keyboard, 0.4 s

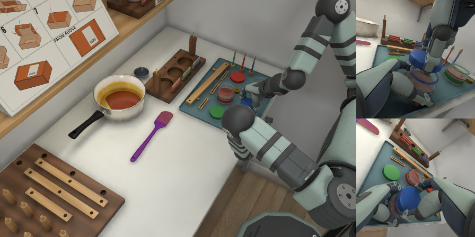R 295 881 845, 2 100 1, -47 0 88, 56, tips 13 4 104, 20 72 105, 5 72 105, -8 36 47. L 297 944 846, 47 40 79, 85 1 -52, 81, tips 13 8 104, 20 -86 105, 5 -87 105, -9 -34 55. Base. Camera 971, 3 76 65, 100 -3 0

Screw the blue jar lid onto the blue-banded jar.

R> x15 thumb -1 0 0 L> x7 thumb 0 -6 0 index 0 4 0 middle 0 5 0
